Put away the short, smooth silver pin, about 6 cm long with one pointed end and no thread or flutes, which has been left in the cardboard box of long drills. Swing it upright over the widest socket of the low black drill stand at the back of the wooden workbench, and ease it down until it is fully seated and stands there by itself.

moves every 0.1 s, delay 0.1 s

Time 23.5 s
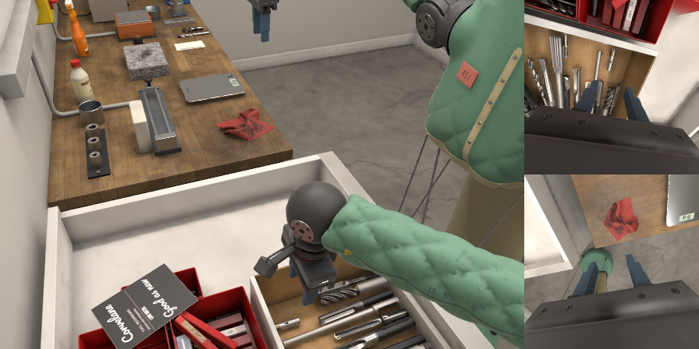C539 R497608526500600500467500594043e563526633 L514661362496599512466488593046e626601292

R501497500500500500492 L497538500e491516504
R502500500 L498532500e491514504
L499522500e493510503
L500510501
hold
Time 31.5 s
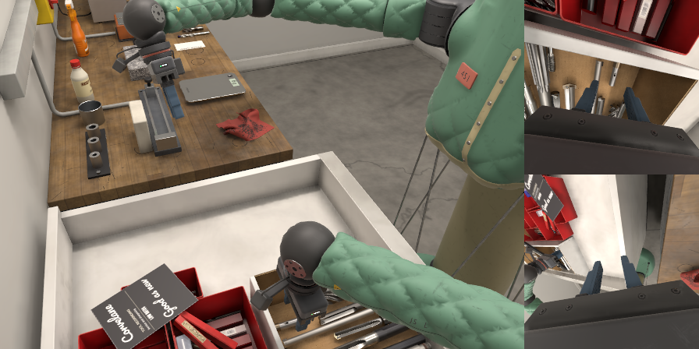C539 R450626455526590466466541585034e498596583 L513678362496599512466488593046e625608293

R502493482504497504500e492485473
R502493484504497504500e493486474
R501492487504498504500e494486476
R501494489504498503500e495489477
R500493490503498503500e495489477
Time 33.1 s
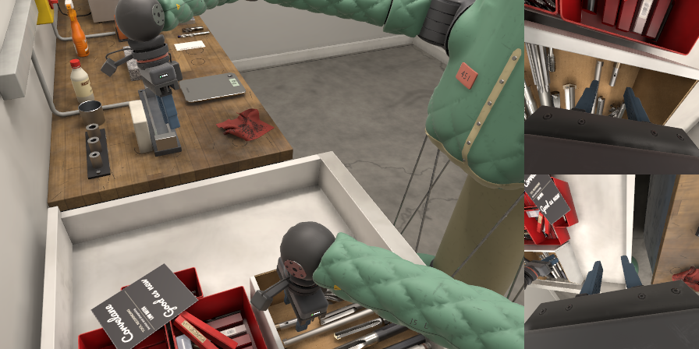C539 R450620438516597483455522586034e494578563 L513678362496599512466488593046e625609293

hold
hold
R501498503e498500492
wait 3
L501499501500500500492
L500502502
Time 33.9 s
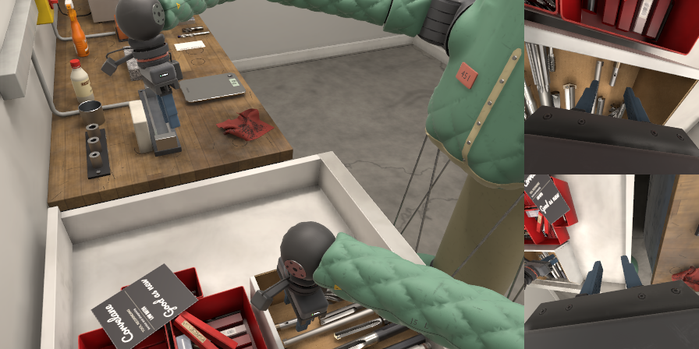C539 R450620439516597483455522586034e494577564 L513678362496599512466488593046e625609293

L500506504501500501478
L500512505
L500516505
L500516505
L500514504
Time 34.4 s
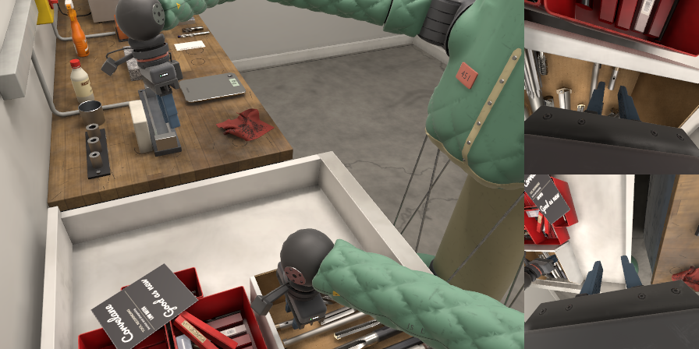C539 R450620439516597483455522586034e494577564 L513684363495599513466486593024e624611293

L500511503
L500508503
L501504502
hold
L501498501
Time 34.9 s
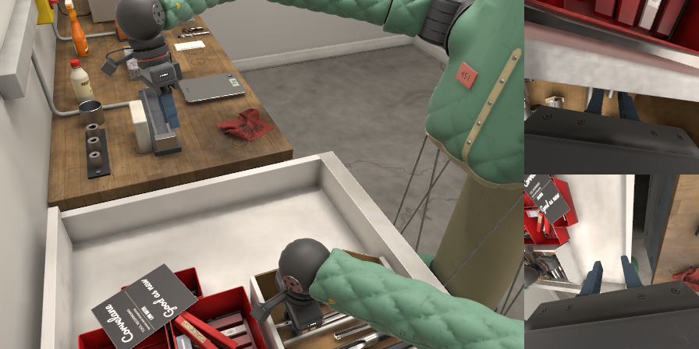C539 R450620439516597483455522586034e494577564 L512690364495599513466486593024e623614294

L500498501501500500475
hold
L501498501
hold
hold
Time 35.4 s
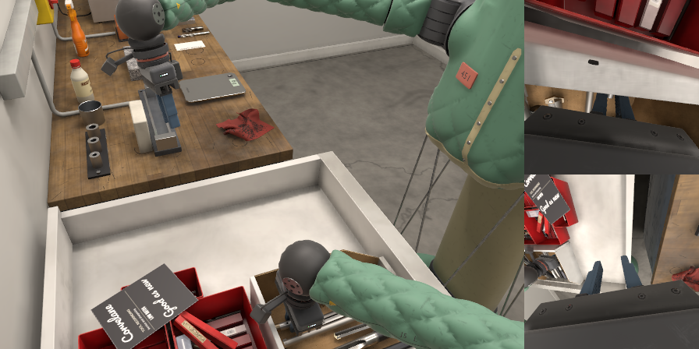C539 R450620439516597483455522586034e494577564 L512690364495599514466486593014e623614294

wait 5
L500498503
hold
hold
hold
L501492500
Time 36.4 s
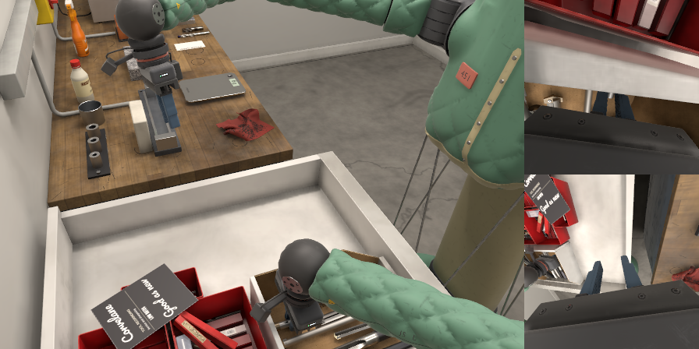C539 R450620439516597483455522586034e494577564 L512690365495599514466486593013e623614294

L502484499e495493501
L502473498
L502462497499501501500
L502454496499502503500
L502450495499502504500
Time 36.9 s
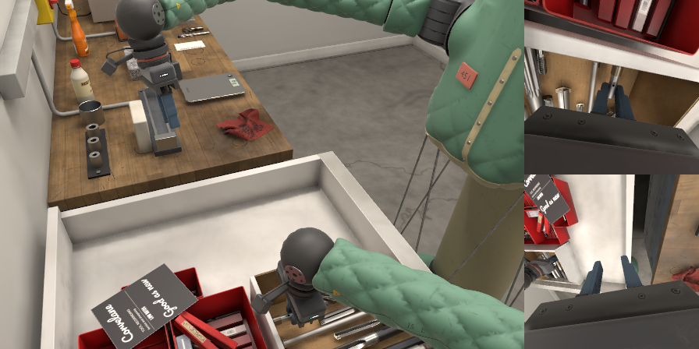C539 R450620439516597483455522586034e494577564 L513680363495599513467486593013e625610293

L500448497498503506500e503484498
L495448502498504508500e498483500
R501499498499499500500 L486455514497506511500e489488503
R502499493497497498500 L478464526496507514500e481492505
R504498485494495496500e497511486 L473475534496507516500e473497509
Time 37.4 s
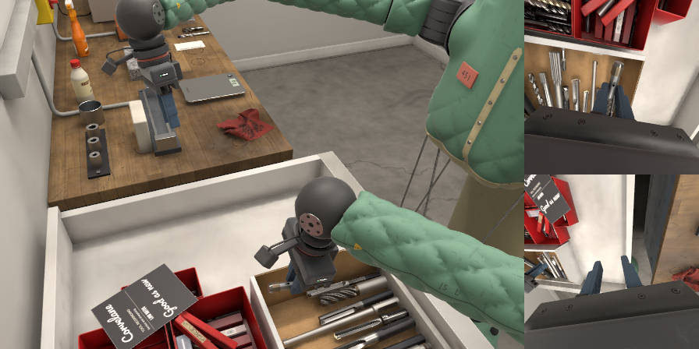C539 R450620438516597483454523586034e494577563 L510654364482598511476485596013e628601291

R505498478492494494500e494516478 L470482539496507516500e469502512
R507495471491492493500e493517472 L469485541496508516500e466502513
R510499468490491492500e493523469 L469488543496508516500e465504516
R511498467489491492500e494521468 L469487542496508516500e465505517
R512500470489491492500 L469487542496508516500
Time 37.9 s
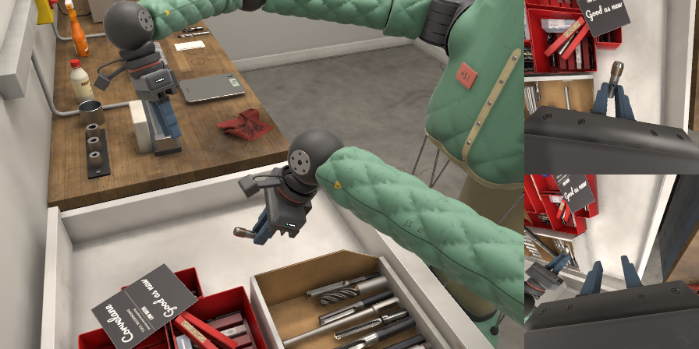C539 R453619425530591472447540575034e492584554 L493644384456590507493489599013e613599297

R514505478492494494500 L470487542496508516500
R515510488495497497500 L471487542496507516500
R513509495 L472487542496507515500e466507520
R507505500 L475488536497506513500e471506518
R505501500 L482490527498505510500e479505513
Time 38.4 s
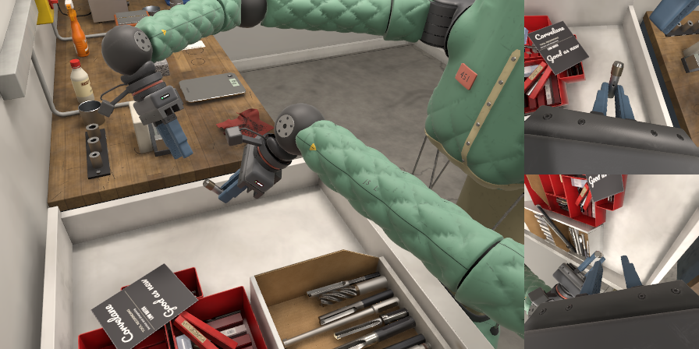C539 R459623414541584465445554564034e490591549 L477638405434574509510497599013e596601305

R503502501 L490496516499503507500e486507510
L495496507
hold
hold
hold
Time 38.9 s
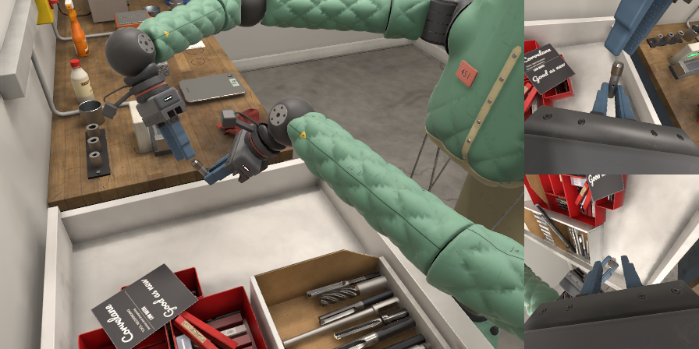C539 R460624414541584465445554564034e490591549 L471636413427567511515500599013e590602309

hold
hold
R501498500
R501498499 L502499500
hold
hold
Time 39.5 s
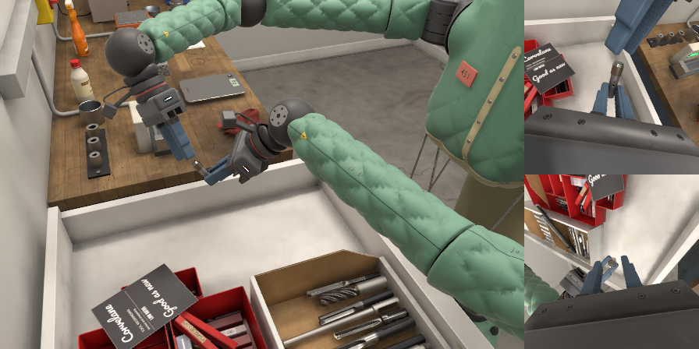C539 R460624414541584465445554564034e490591549 L471636413427567511515500599013e590602309

hold
R504501501 L501498501
R507505501500499499497
R510508500
R511509500500500500497
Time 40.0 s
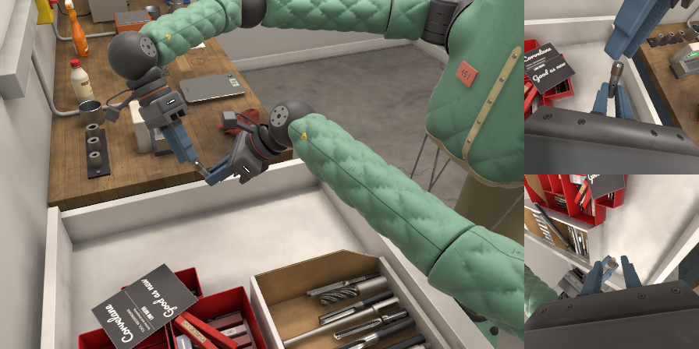C539 R462626414542584465445554563031e490592549 L471636413427567511515500599013e590602309

R511508500500500500500
R508505500
R505502501
hold
R501499501
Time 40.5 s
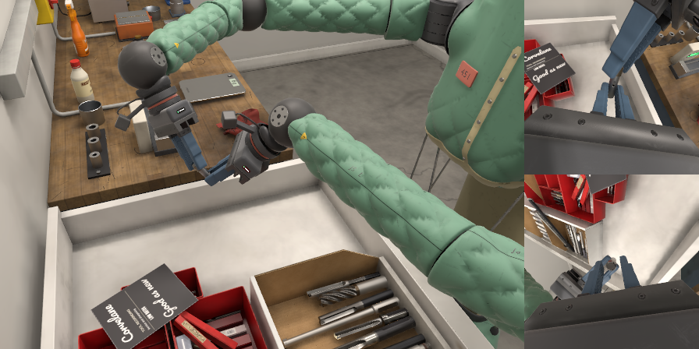C539 R466630413542584465445554563030e490595550 L471636413427567511515500599013e590602309

R501498501500500500470
R501498501
hold
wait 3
L501498501499500500527
hold
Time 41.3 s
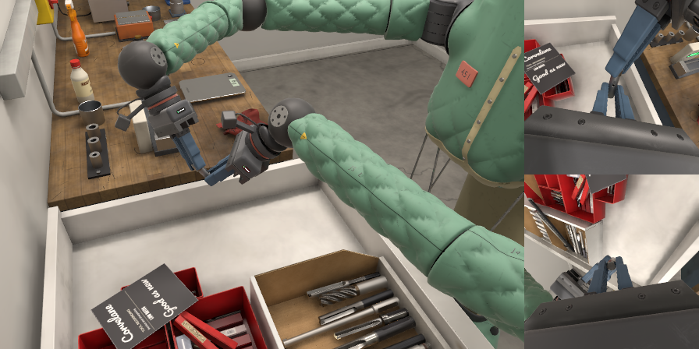C539 R466630413542584465445554563017e490595550 L471636413427567511515500599013e590602309

hold
hold
hold
hold
R498498502 L503497500
R493496505 L507494500
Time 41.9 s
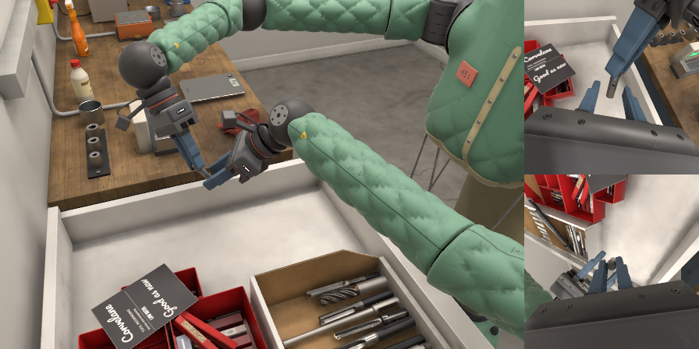C539 R466630413542584465445554563017e490595550 L471636413427567511515501599040e590602309

R484494511 L514487499
R472493519501501502500 L523478498
R465496529502504504500e500496503 L528473497
R465501536503506505500e502495512 L529472497
R464505541504508507500 L525477498
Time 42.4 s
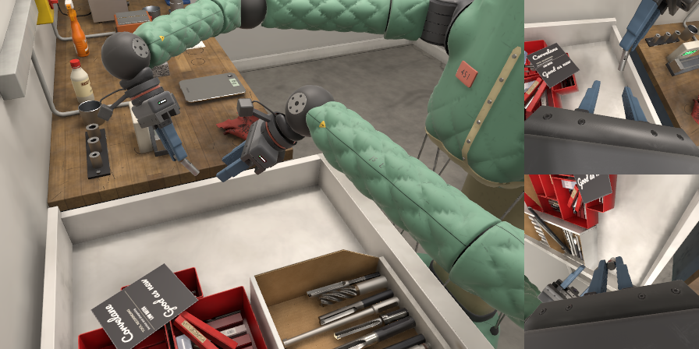C539 R454628421539585466445552566017e491593553 L479628411427567510515501599040e596598305

R464507542504509508500 L517484499
R464507542504509508500 L509491500
R464508543505509508500
R465507542505509508500e502497511
R465506542505509508500e503496511
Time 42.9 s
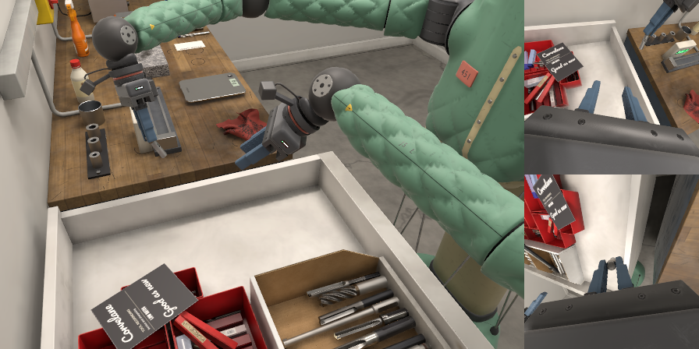C539 R434633443522592467450539577017e493591567 L487621411427567510515501599040e600595303

R465505543504509508500e503498511
R466507542504508508500e502502508 L502498500
R465506543505508508500e502501506
R466506541505509508500e500501502
R465506541504509508500e501502503 L501499500
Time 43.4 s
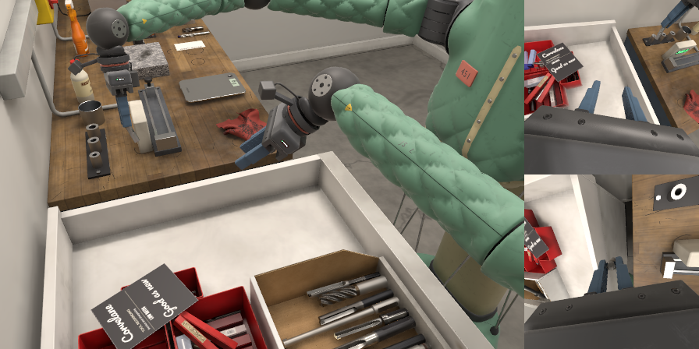C539 R414637466504596473459526587017e496588577 L487621411427567510515501599040e601595303

R465506542504509508500
R466506543505509508500
R466505542505509508500
R467505541504508508500
R466506542504508508500
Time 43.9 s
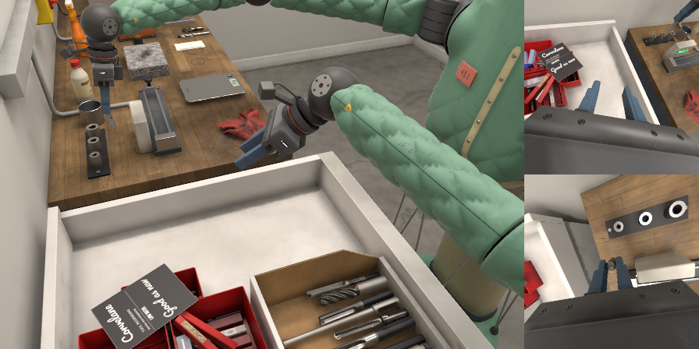C539 R394641489486597482472513595017e499588583 L487621411427567510515501599040e601595303

R466506542505509508500
R467505541505509508500e495504489
R469507538504508507500e495503487
R474511532503506506500e495508486
R482517522503504505500 Le497503501
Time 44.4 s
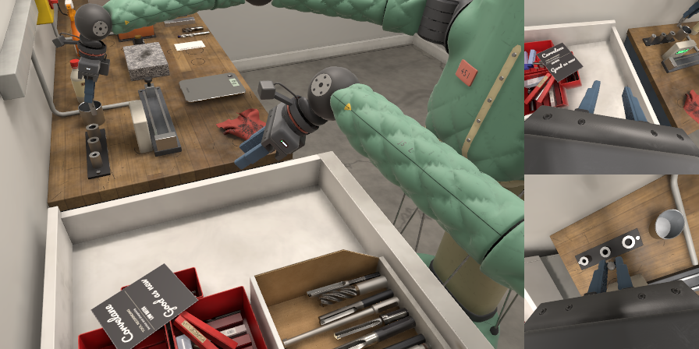C539 R375646512471595493486503599017e499588585 L487621411427567510515501599040e601595303

R488522515502503503500e493517484
R493521509e493519483 Le497501501
R497521506
R499508502
R501502500
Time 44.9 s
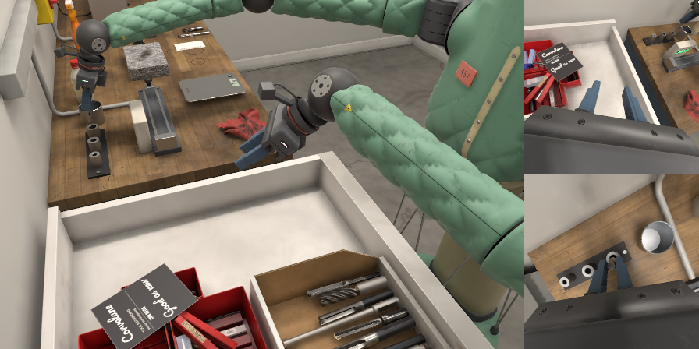C539 R368658520466594497490500600017e498594584 L487621411427567510515501599040e601594303

R502498499
hold
hold
hold
hold
R502497498
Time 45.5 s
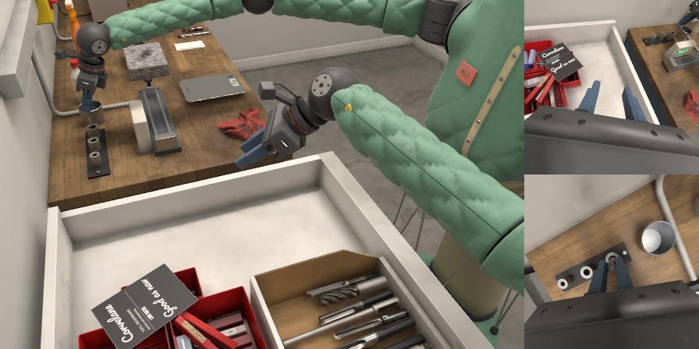C539 R368659520466594497490500600017e498594584 L487621411427567510515501599040e601594303

L502498499
hold
hold
hold
R502499500
R502501500
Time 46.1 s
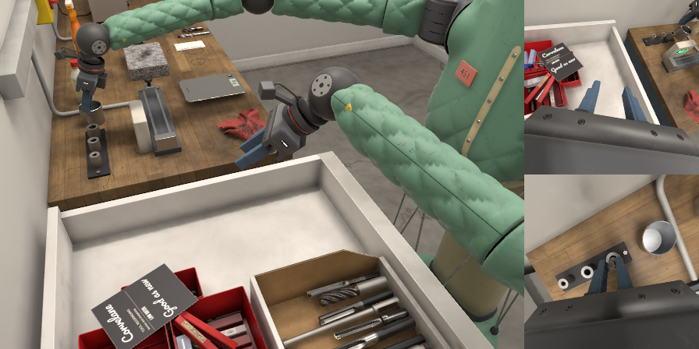C539 R368659520466594497490500600017e498594583 L487621411427567510515501599040e601594303

R502503499
R503503499
R503503499
R502503500
R502503500
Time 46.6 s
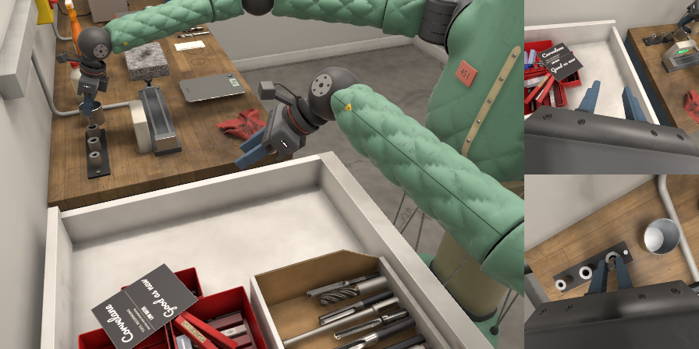C539 R368662520466594497490500600017e498595584 L487621411427567510515501599040e601594303

R502503499
R502503499
R501503500
R501502500
R502502499
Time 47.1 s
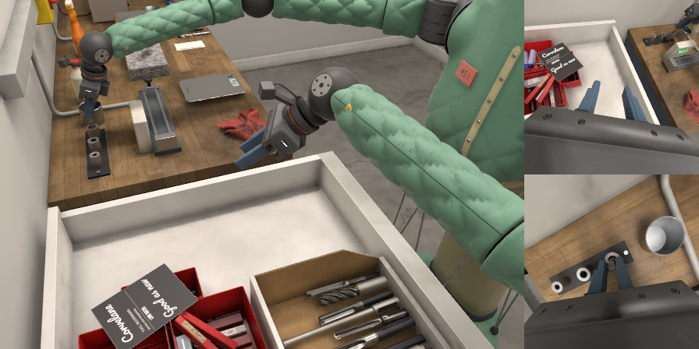C539 R368665520466594497490500600017e498597583 L487621411427567510515501599040e601594303

R502503499
R502504499
R502504499
R502503500
R502503500
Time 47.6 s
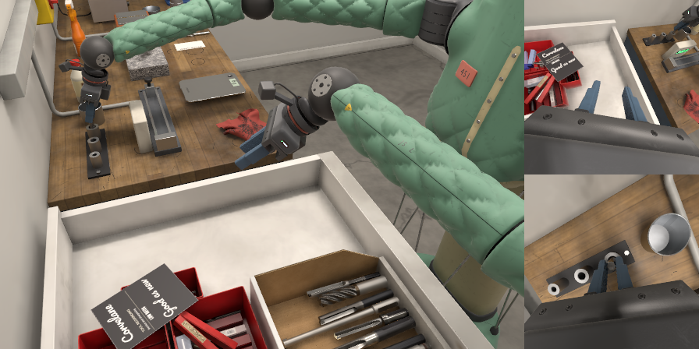C539 R368668520466594497490500600017e498598583 L487621411427567510515501599040e601594303

R502503500
R501503499
R501502499
R502502499
R502502500
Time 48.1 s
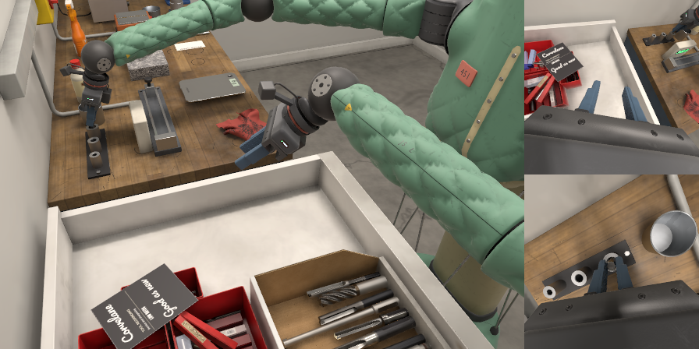C539 R368671520466594497490500600017e498600583 L487621411427567510515501599040e601594303

R502502500
R502501499
R502501499
R502502499
R502498499
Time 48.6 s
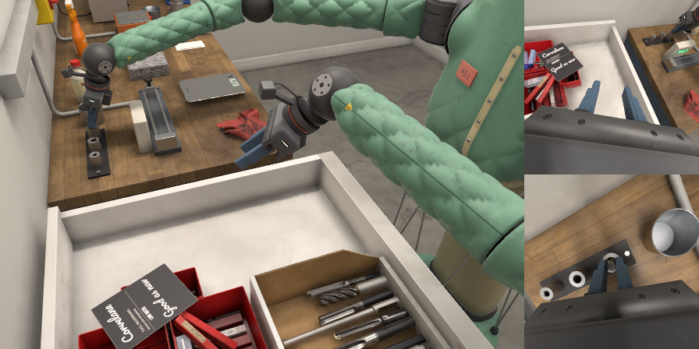C539 R368672520466594497490500600017e498600583 L487621411427567510515501599040e601594303

hold
hold
hold
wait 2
R501498500500500500519
hold
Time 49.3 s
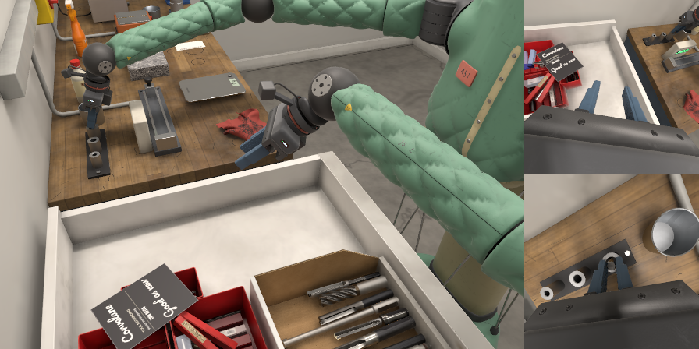C539 R368672520466594497490500600017e498600583 L487621411427567510515501599040e601594303

hold
hold
R502496499
R502491499
R502485499
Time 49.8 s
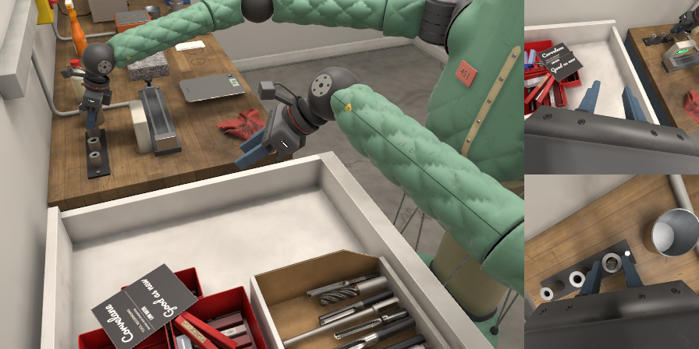C539 R368672520466594497490500600036e498600583 L487621411427567510515501599040e601594303

R503474499
R506465499
R514459499
R522458498
R525462497
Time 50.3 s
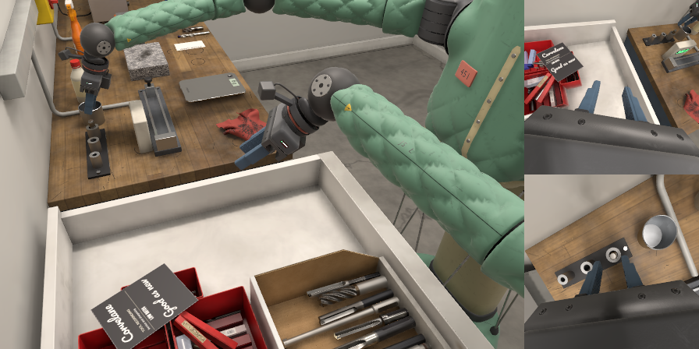C539 R372656520466594497490500600036e499594586 L487621411427567511515501599040e601594303

R523470497
R517480497
R510487497
R505494498
hold
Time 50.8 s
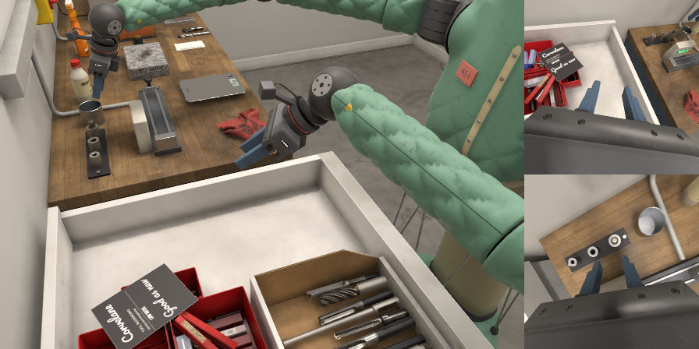C539 R380645518466594497490500600036e503588594 L487621411427567510515501599040e601594303

hold
hold
hold
hold
R502498499
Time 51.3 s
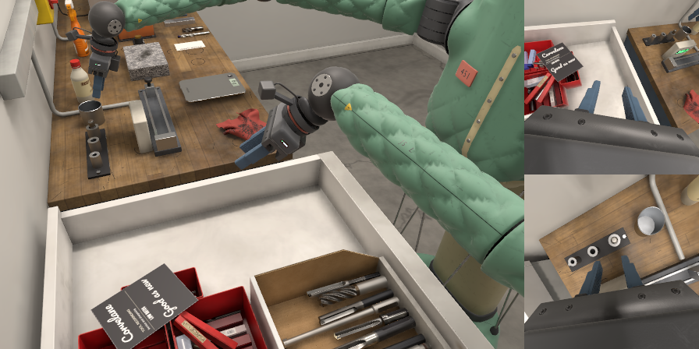C539 R380645519466594497490500600036e503588595 L487621411427567510515501599040e601594303

hold
hold
hold
hold
hold
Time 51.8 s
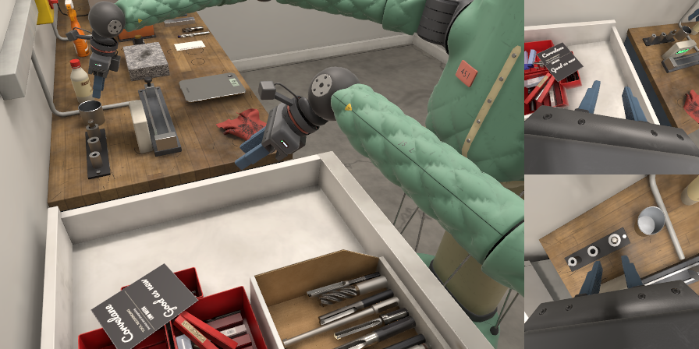C539 R380645519466594497490500600036e503588595 L487621411427567510515501599040e601594303

done
